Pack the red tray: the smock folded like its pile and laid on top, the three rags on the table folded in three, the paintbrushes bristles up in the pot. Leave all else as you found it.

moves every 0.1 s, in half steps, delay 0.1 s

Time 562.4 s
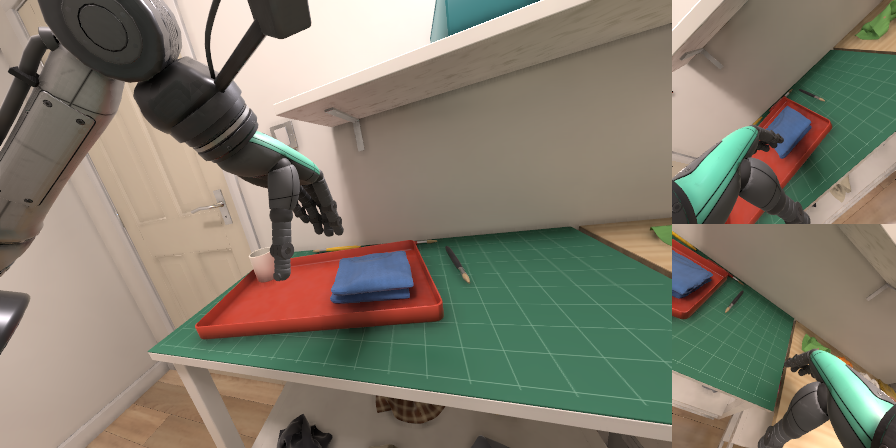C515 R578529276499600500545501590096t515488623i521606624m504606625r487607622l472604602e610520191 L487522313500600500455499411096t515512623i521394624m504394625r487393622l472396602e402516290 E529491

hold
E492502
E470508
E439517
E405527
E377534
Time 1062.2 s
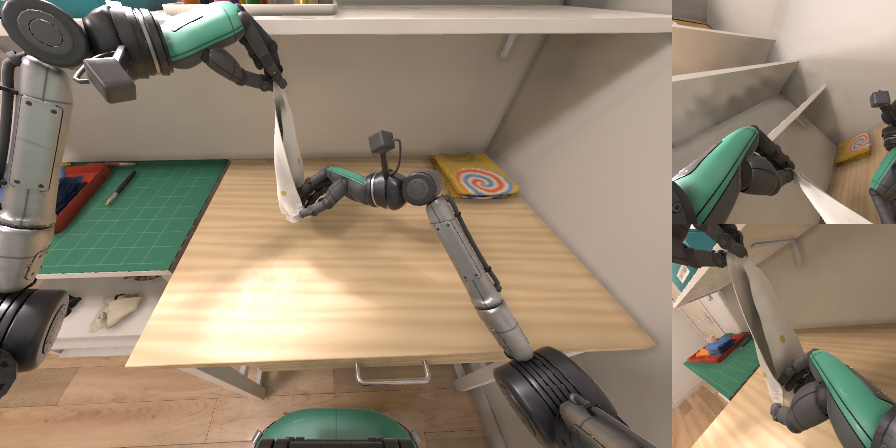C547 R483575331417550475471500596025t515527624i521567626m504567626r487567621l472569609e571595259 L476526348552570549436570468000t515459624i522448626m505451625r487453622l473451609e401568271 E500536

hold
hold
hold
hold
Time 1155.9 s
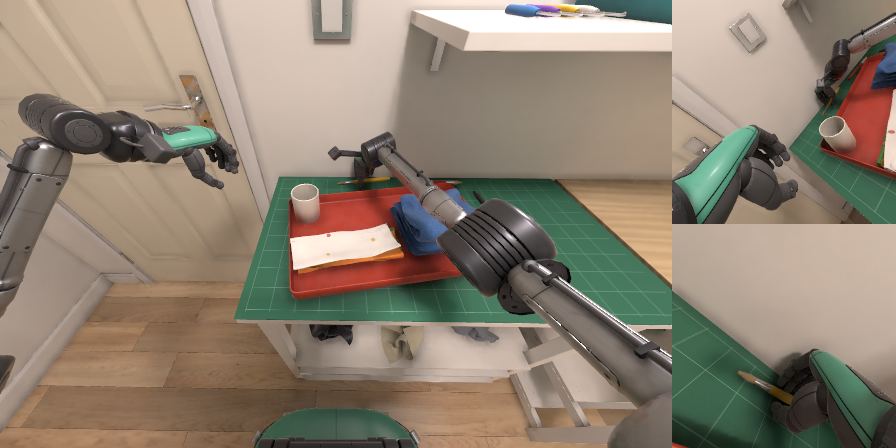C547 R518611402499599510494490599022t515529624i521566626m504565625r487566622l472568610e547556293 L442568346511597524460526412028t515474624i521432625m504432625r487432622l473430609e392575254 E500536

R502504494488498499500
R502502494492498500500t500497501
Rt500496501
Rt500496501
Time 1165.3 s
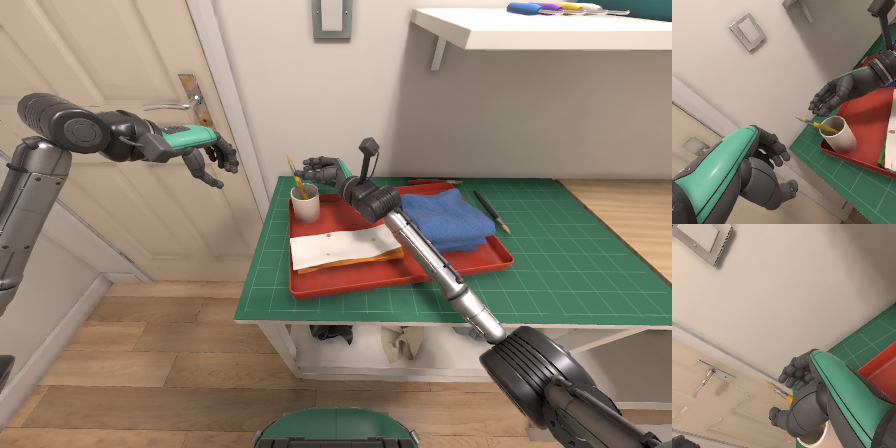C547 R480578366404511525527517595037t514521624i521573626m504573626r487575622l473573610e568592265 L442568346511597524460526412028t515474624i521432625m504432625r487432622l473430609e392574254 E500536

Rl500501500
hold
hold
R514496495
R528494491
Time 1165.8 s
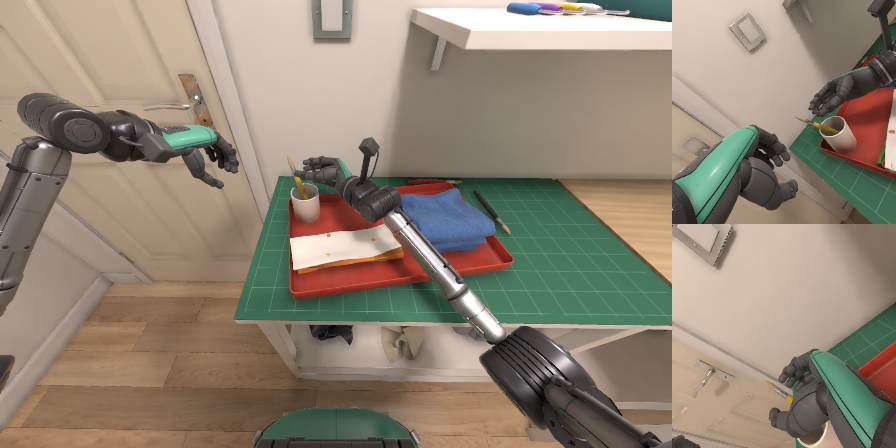C547 R481577366404511525527517595038t514521624i521573626m504574626r487573622l472575609e569592265 L442568346511597524460526412028t515474624i521432625m504432625r487432622l473430609e392574253 E500536

R535492488
R535490486
R533488488
R533488488
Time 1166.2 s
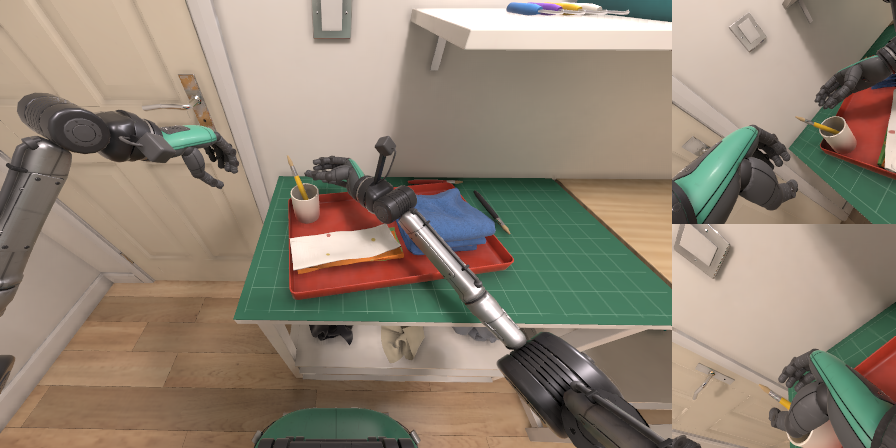C547 R487576364404511525527517595038t514521624i521573626m504574626r487573622l472575609e573592263 L442568346511597524460526412028t515474624i521432625m504432625r487432622l473430609e392574254 E500536

R533488488e534492490
R531486488e534490490
R531484488e532490490
R531486488e532490490
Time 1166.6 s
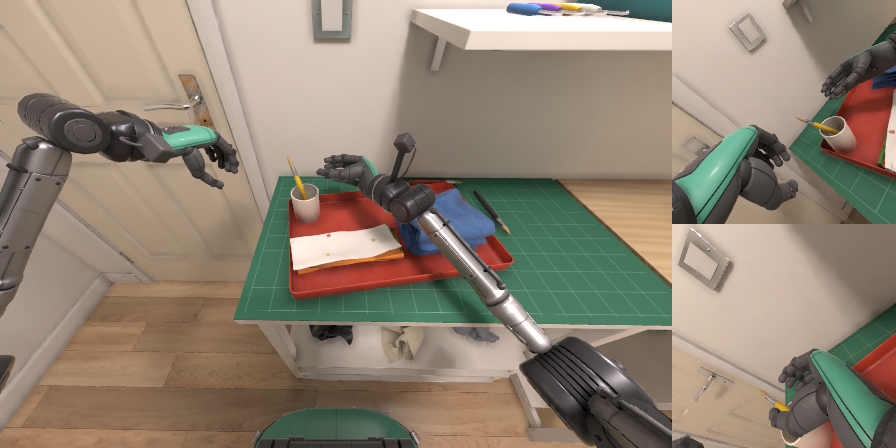C547 R494573362404511525527517595038t514521624i521573626m504574626r487573622l472575609e580591261 L442568346511597524460526412028t515474624i521432625m504432625r487432622l473430609e392575254 E500536

R534486490
R532486490
R520490493
hold
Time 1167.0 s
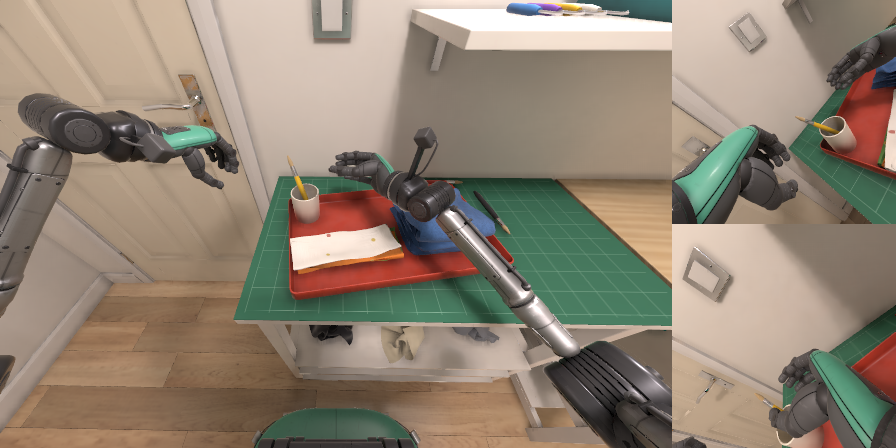C547 R501570360404511525527517595038t514521624i521573626m504574626r487573622l472575609e587588259 L442568346511597524460526412028t515474624i521432625m504432625r487432622l473430609e392574254 E500536

hold
hold
R504502498510490494500m500499500 L502500498500498500500
R512502497517480485500t501501500i500499500 L504502498502496500500
R518502497521478483500 L504502496502494500500
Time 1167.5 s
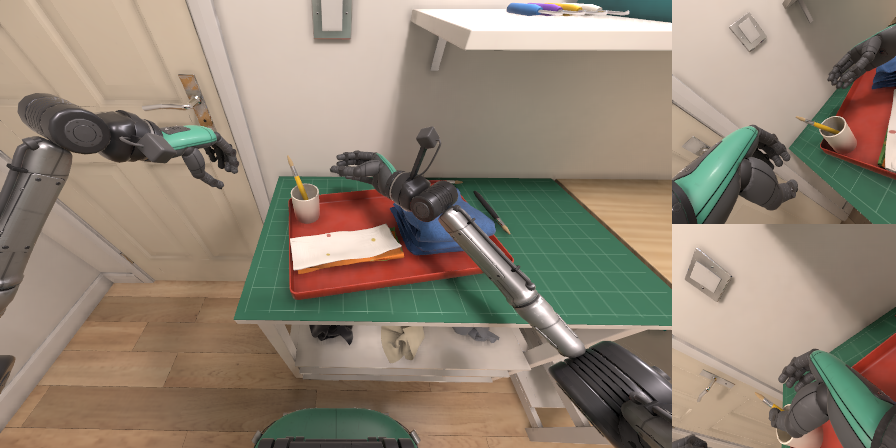C547 R502571360403512521523512597038t514521624i521573626m504573626r487573622l472575609e593584261 L442568346511597524461526412028t515474624i521432625m504432625r487432622l473430609e393575253 E500536

R518502497521478483500t501500500r500499500l500499500 L502502498502494500500
R518504497521476481500t500501500m500499500 L502504496500494500500
R522504499521478481500t499500500i500499500e533448514 L504504496500494500500
R522504499521478483500t500501500 L504502496502494500500t500496499
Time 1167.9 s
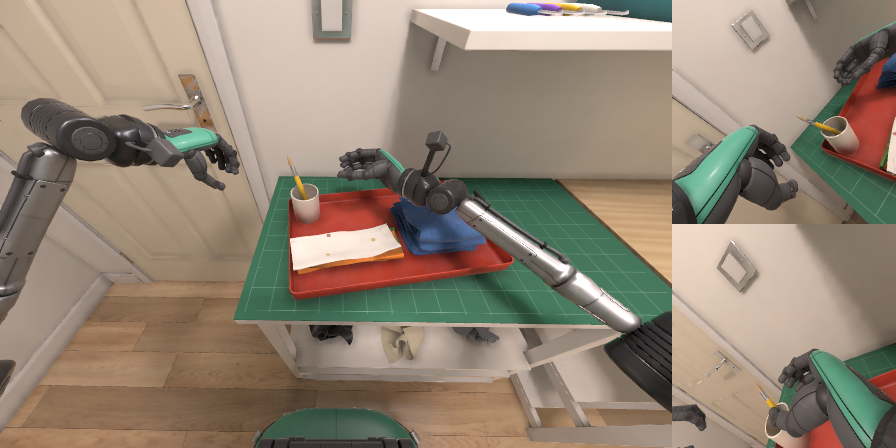C547 R505572359403522507506495600036t515521624i521572626m504572626r487573622l472575609e603570265 L443569346509596525464527411028t515474624i521432625m504432625r487432622l473430609e393576252 E500536

R516504495521476483500t500499500r500499500l500499500 L504502498502494500500t500499500
R512502495521476483500t500501500 L502502498502494498500t500497499
R514502495521476481500m500499500 L502504496500494498500t500494499i500502500m500501500
R514502495523476481500 L504504496500494500500
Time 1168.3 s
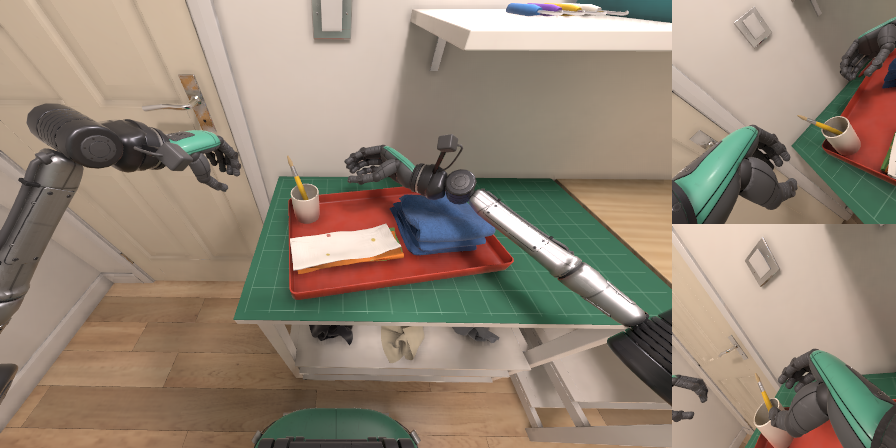C547 R509573358406533495488479597035t515521624i521571626m504572626r487572622l472574609e599574265 L443569345509596527469529409025t515472624i521432625m504432625r487432622l473430609e393577251 E500536

R514502495523476483500t500501500i500499500l500499500 L504502498502494500500
R514504495521476483500t500501500 L504502498502494500500t500506501i500499500
R514502495521476483500m500499500r500499500 L502502496502494500500m500499500
R514502495521478483500t500501500 L504502496500494500500
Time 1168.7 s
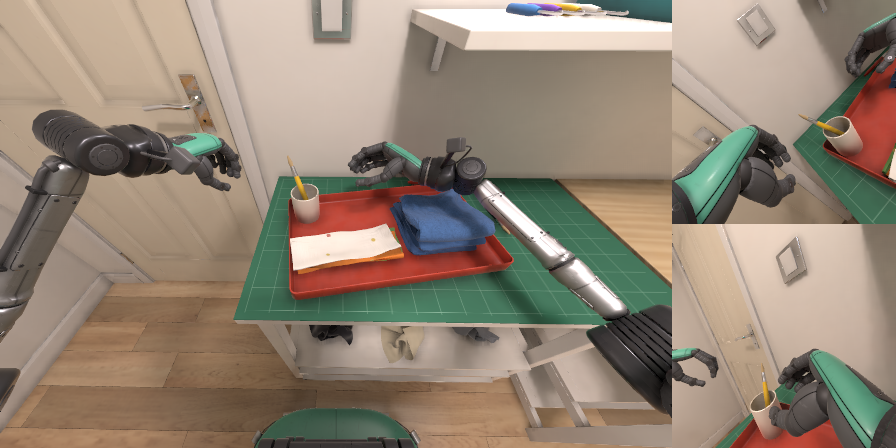C547 R512574357411544487471468590033t515522624i521570626m504571626r487572622l472573609e596575267 L444570345508596528472529408020t515468623i521433625m504433625r487432622l473430609e393577251 E500536

R514502495521478481500t500501500r500499500l500499500 L504502496500494500500i500500501m500500501
R514502495521478481500 L504502498502494500500
R514502495521476483500t500501500i500499500r500499500 L502502498502494500500
R514502495521476483500 L502502496502494500500
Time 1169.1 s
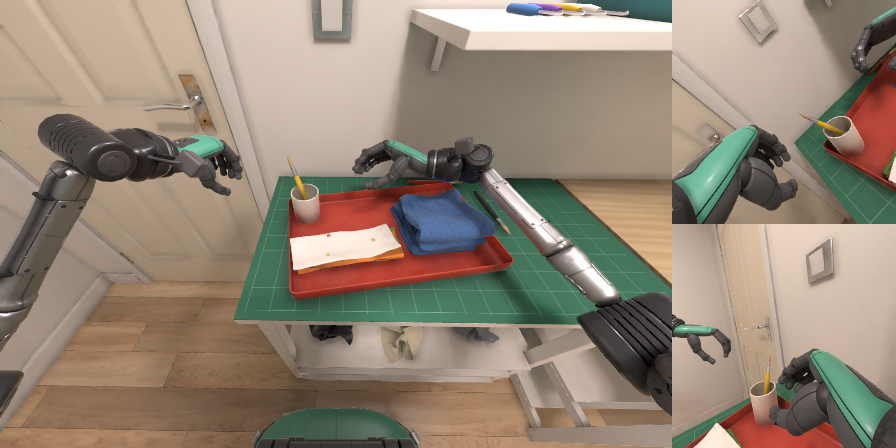C547 R515575356420557481452459577032t515523624i521570626m504570625r487571622l472572609e594573270 L445570344507595529476530408026t515474624i521432626m504432626r487432622l473430609e394578251 E500536

R514502495521476481500t500501500m500499500l500499500 L502502496
R514504493521476481500 L504504496500494500500
R512504493521478483500i501499500r500499500 L504502498502494500500
R512502493521478483500t500501500 L504502498502494500500
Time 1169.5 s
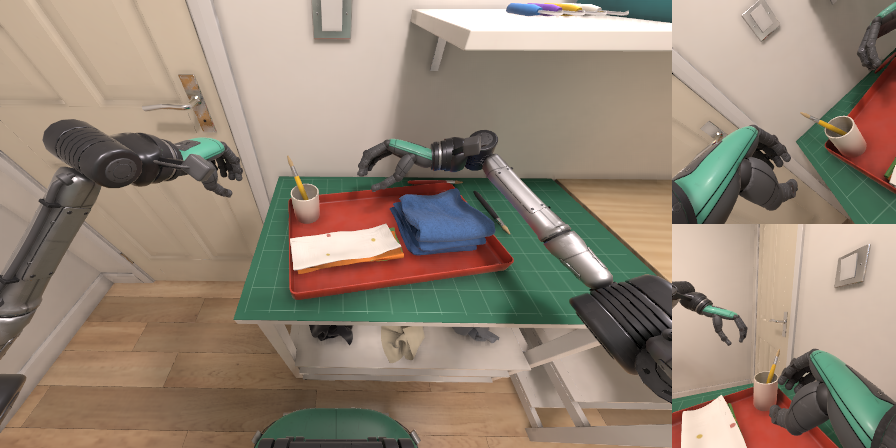C547 R519577355431569478435454560030t515524624i520569626m504569625r487570622l472572609e592570275 L445571344506595530480531407026t515474624i521433626m504433626r487432622l473430609e394579250 E500536

R514502493521476481500t499500500i500499500 L504502496502494500500
R514502493521476481500t500501500m500499500e499474518 L504502496500494498500
R512502493521478483500t499500500i500499500l500499500 L502502498500494500500r500501500
R514504493521478483500t500501500 L502502498502494500500
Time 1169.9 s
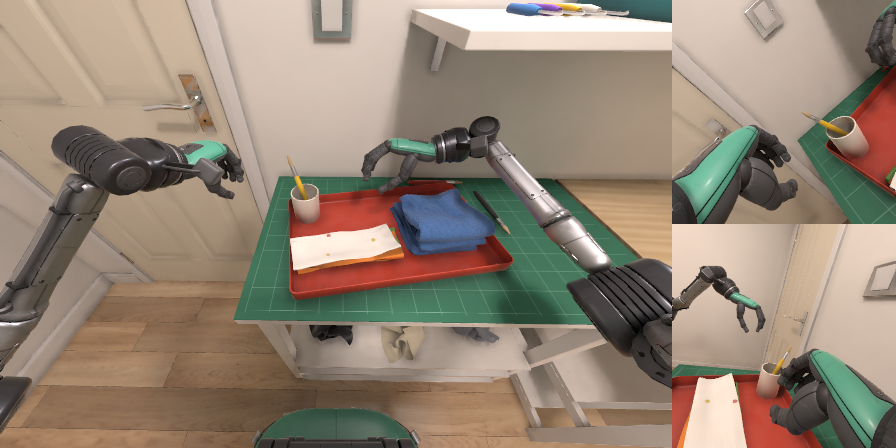C547 R522578354444580479420454540029t515524624i521568626m504569625r487569621l472571609e591566278 L446572343505595532484532407026t515474624i521433626m504433626r487432622l473430609e395580250 E500536

R514504493521476481500r500499500 L504502496502494500500
R512502493521476481500t500501500 L504504496502494500500
R512502491521476483500i500499500l500499500 L504504496500494500500
R514504491519478483500t500501500m500499500 L504504496500494500500
